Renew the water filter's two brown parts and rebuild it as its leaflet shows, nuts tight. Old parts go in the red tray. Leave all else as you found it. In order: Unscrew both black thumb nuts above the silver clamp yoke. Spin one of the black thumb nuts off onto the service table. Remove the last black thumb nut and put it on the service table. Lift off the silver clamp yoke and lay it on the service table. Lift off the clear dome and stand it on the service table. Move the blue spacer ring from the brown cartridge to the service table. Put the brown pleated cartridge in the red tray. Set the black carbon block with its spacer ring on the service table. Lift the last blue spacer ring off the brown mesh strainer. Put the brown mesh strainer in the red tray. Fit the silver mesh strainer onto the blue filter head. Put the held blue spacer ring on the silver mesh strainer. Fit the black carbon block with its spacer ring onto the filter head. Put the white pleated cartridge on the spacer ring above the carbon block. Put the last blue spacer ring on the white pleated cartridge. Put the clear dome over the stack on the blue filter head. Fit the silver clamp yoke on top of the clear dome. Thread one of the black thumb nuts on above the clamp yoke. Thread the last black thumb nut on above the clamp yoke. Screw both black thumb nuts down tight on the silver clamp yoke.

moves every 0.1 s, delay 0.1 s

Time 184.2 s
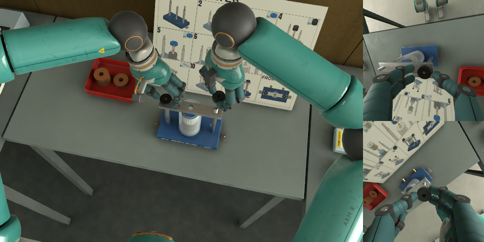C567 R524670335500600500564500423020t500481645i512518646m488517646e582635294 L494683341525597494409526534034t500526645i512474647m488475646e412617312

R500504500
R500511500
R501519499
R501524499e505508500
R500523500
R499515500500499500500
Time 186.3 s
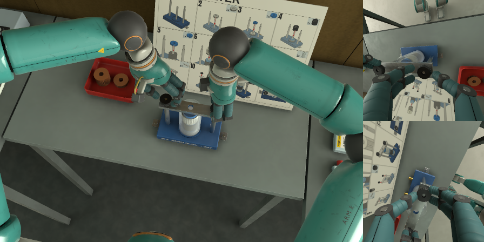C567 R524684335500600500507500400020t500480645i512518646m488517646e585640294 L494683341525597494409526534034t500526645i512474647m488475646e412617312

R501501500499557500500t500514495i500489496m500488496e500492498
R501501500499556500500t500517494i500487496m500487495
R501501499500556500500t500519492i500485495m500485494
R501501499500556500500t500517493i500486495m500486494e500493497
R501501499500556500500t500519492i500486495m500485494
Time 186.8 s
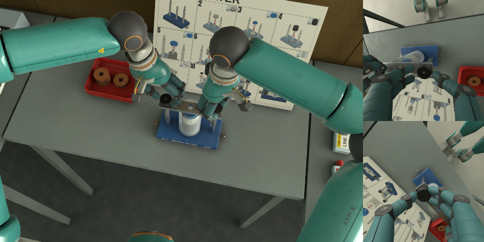C567 R524684335500600500418500443020t500480645i512517646m488517646e585636292 L494683341525597494409526534034t500526645i512474647m488475646e412617312

R501501499500556500500t500520491i500484494m500484493
R500501499500556500500e498490497
R500501499500557500500m500483493
R500501498500556500500t500521491i500483494
R500501499500556500500
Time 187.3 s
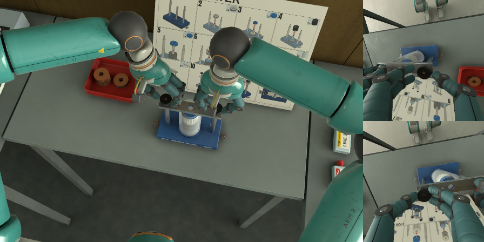C567 R524684335500600500409500542020t500481645i512517646m488517646e585631291 L494683341525597494409526534034t500526645i512474647m488475646e412617312

R500500499500556500500e498491497
R499500499500557500500
R499501499500556500500e498490496
R499501499500556500500
R499501499500556500500
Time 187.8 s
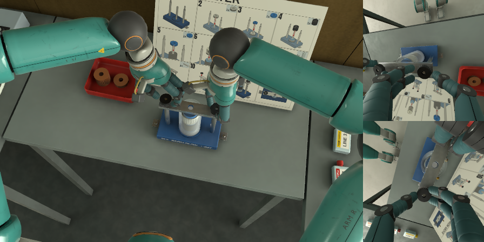C567 R524684335500600500490500599019t500481645i512517646m488517646e584627289 L494683341525597494409526534034t500526645i512474647m488475646e412617312

R499501500500556500500e497489496
R499501500500556500500
R499501500500556500500
R499501500500556500500t500516494i500487495m500487495e496491497
R500501500500556500500t500517493i500486495m500486495
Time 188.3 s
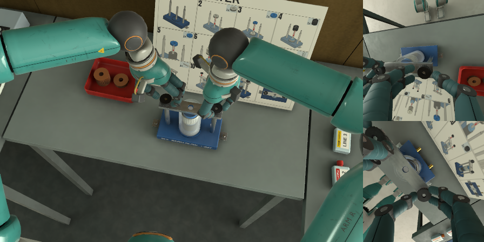C567 R524684335500600500580500560020t500481645i512517646m488517646e582622287 L494683341525597494409526534034t500526645i512474647m488475646e412617312

R500501500500556500500t500514495i500489496m500489496e495489496
R500501500500556500500t500505499i500496499m500496499
R500501500500553500500t500499500i500501500m500501500
R500501500500533500500t500498500i500502500m500502500
R500501500500512500500t500497500i500503500m500503500
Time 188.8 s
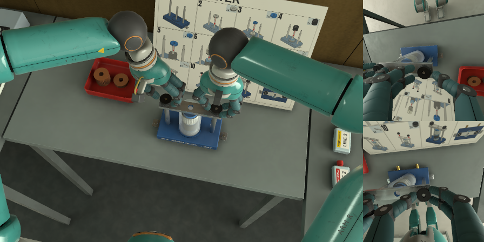C567 R524684335500600500594500467023t500479646i512519646m488518646e580617286 L494683341525597494409526534034t500526645i512474647m488475646e412617312

Rt500497500i500504500m500504500
R500500500500500500500t500497499i500504500
Rm500503500
R500500500500500501500t500499500i500502500m500503500
R500500500501500507500
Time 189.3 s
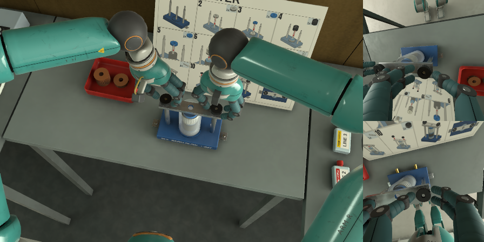C567 R524684335500600500593500463031t500475645i512523646m488523646e580617285 L494683341525597494409526534034t500526645i512474647m488475646e412617312

R501500500503496512500i500501500e519505490 L500500500501500502500t500496501i500505500m500503501
R502500500504478509500 L501503500502501508500m500504501
R501500499505459502500 L502504499503502513500t500495500i500506500m500504500
R500501499506449499500 L502503499502501510500t500494500i500506500m500506500
R499501500506447499500e504509503 L501502500501504504500t500496498i500503499m500503499
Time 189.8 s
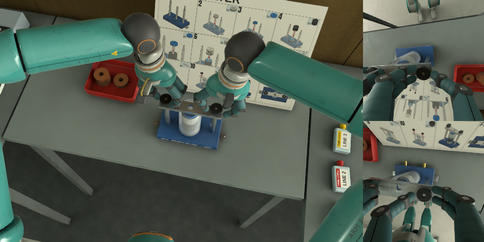C567 R524684335488599503599512503033t500474645i512524646m488525646e586620283 L494684341513599497408513536026t500522646i512480647m488479647e418615312

R499500500506446499500 L500501500503522500500t500485494i500510496m500510496
R500499500507446499500t500499500 L500501500505542499500t500475488i500518492m500517493
R501500499507447499500e505508501 L501501501506553499500t500474488i500520492m500518493
R501500499506447498500 L501500500506555499500t500474487i500521491m500519492
R501500500506447498500 L501500500506556499500m500520492
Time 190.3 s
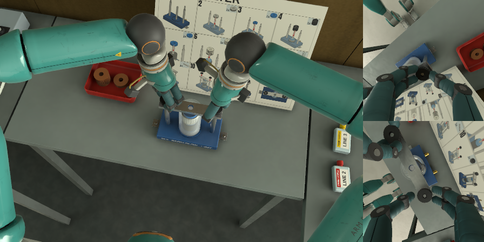C567 R524684334488599503552504585034t500474645i512524646m488525646e588625284 L494684341512599498446508583020t500518645i512482646m488482646e419618314

R501501500506447499500e503509503 L501501500506556498500i500520492m500519492e498510505
R501500500507447499500 L501500500506556498500
R501500500507446499500 L501500500507557498500
R500500501506447499500e502507502 L501501500507556499500
R500500501506447499500 L501501500507556498500
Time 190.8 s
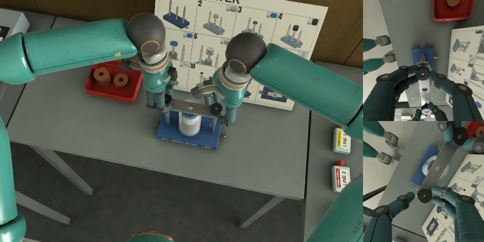C567 R524685334488599503458492590034t500474645i512524646m488525646e590630286 L494684341512599497544497590019t500519645i512482645m488483645e417625317

R500500500506447498500 L501500500507556498500
R501501501506446498500e501506502 L501501500507557498500t500473486
R501500501506446499500 L502501500507557498500
R500500501507446499500 L502500500507556497500e497509503
R500501501507447499500 L502501500506556497500
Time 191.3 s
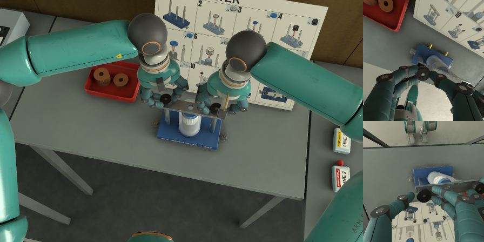C567 R524684334488599502402488514034t500474645i512524646m488525646e590634287 L494684341511599497599489507019t500519645i512483645m488483645e417631320

R500500501506447498500 L502501499506556497500
R500500501506447498500 L502501499506556497500t500472486i500520493m500518494e498507502
R500500501506447499500e500505502 L502500499506556497500t500471485
R500501500506447499500 L502500499506557497500
R500499501507447499500 L502501499506557497500
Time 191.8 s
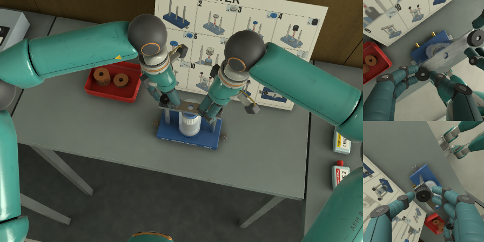C567 R524684335488599502434494425034t500474645i512524646m488525646e590638289 L494684340511599497556492418019t500519645i512482645m488483645e417635321

R500501501507447499500e500507502 L501501499505556497500
R500500500506446499500t500504500i500497500m500497500 L502501499505557498500
R500500500506446498500t500505500i500496500m500496500 L502501499506557498500t500473486m500518494
R500501500506450498500t500505500e499504502 L502501499506557498500t500479491i500515495m500514496
R500500500504469500500t500505500i500496500m500496500 L502501499505557498500t500493498i500505499m500505499
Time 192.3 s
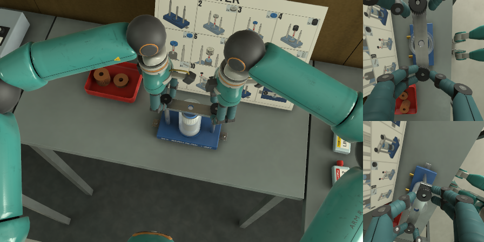C567 R524685335489599502526505404028t500477645i512522646m488522646e590642291 L493684341511599498458503409019t500519645i512482646m488483645e417640323

R501499500501492500500t500504500i500496500m500496500 L502501499505553498500t500501500i500499500m500499500
R501500500498521501500t500499500i500501500 L502501499503534499500t500502500i500498500m500498500
R501500500495544501500t500507498i500496499m500497499 L502501498500509500500t500502500i500497500m500497500
R501500500493554501500t500519493i500487496m500488496 L501501499497479501500t500503500i500496500m500497500e501494499
R501500500493556501500t500529486i500479492m500480492e500490497 L501501499495456501500m500497500
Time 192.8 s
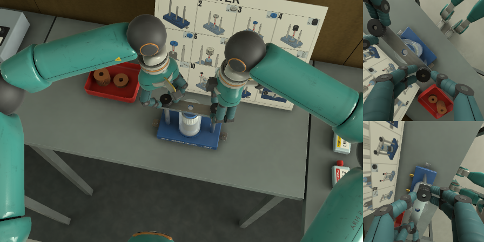C567 R524684335488599503502503400023t500480646i512520646m488519646e590642290 L494684340511599497416508446026t500523645i512479647m488480645e417643324

R501500499493557502500t500529485i500478491m500479491 L500500500494446501500
R501500498494556502500t500527486 L500499499494444501500t500501500i500498500m500499500
R500500498493556501500t500525488i500480492m500480492e501493498 L501501499494444502500t500501500m500499501
R500499498493556501500t500524489 L501499500494444502500t500501500m500498501
R500499498493556502500t500523489e500491497 L500499500494444501500t500501500i500499500e500496500
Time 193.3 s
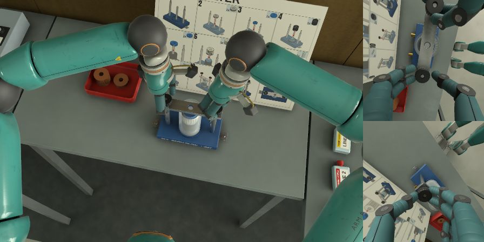C567 R524685335489599503415492448019t500482645i512519646m488519646e591638289 L494684340511599497499497400032t500525645i512476647m488477646e417639323

R499499498493556502500i500480492m500480492 L500500500494443501500e498491498
R499499498493556502500t500522490m500481492 L500500500494444501500
R498499498493556502500 L500498500494444501500m500499500
R498499498493556503500i500480492e500493497 L500501500493444502500
R498499499494556502500 L500500501493444502500
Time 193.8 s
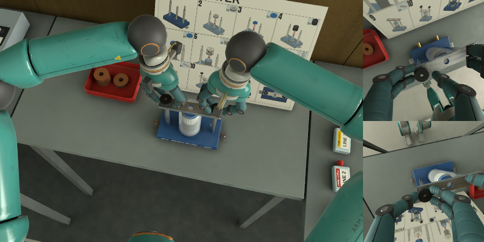C567 R525685335489599502412489547019t500483644i512519647m488519646e590634287 L494684340512599497586488450033t500526646i512475647m488475646e416634321

R498499499494557502500e499490496 L500499501494443501500
R498500499494556502500 L499500501494444501500
R498499500494556502500t500521491i500481492m500482493 L499500501494444501500e501487495
R498499500493556502500e498490496 L500500501493444502500
R498500500493556502500 L499499500494444502500
